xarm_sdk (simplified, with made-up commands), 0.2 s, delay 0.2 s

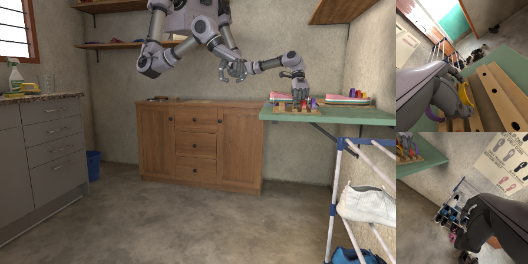R 439 -300 1016, 0 0 -100, 94 34 0, 12, tips 15 27 108, 23 65 110, 5 44 74, -11 40 66, -27 38 59. L 524 185 898, 1 0 -100, -46 89 -1, 35, tips 15 -11 124, 23 -79 126, 5 -43 70, -11 -40 62, -27 -38 57. Base. Camera 928 -1146 1049, -59 78 -22, 79 61 0
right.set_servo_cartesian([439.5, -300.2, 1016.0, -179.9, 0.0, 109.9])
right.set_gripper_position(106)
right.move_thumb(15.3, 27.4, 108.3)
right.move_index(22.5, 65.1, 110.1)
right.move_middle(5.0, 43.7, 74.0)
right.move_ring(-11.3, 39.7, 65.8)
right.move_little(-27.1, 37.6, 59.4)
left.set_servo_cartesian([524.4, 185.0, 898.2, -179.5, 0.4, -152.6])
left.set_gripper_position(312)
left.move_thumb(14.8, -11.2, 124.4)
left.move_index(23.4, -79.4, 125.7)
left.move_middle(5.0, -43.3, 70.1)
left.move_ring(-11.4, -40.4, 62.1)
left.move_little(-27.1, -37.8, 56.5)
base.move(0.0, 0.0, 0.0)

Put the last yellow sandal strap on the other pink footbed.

right.set_servo_cartesian([439.5, -300.2, 1016.0, -180.0, -0.1, 109.9])
right.set_gripper_position(110)
right.move_thumb(15.3, 27.3, 108.1)
right.move_index(22.6, 65.1, 110.0)
right.move_middle(5.0, 43.7, 74.1)
right.move_ring(-11.4, 39.7, 65.9)
right.move_little(-27.3, 37.5, 58.9)
left.set_servo_cartesian([524.5, 184.9, 907.1, -179.5, 0.4, -152.6])
left.set_gripper_position(182)
left.move_thumb(15.9, -20.3, 123.6)
left.move_index(23.4, -70.7, 124.9)
left.move_middle(5.0, -43.3, 65.2)
left.move_ring(-11.5, -41.4, 57.5)
left.move_little(-27.2, -38.8, 53.2)
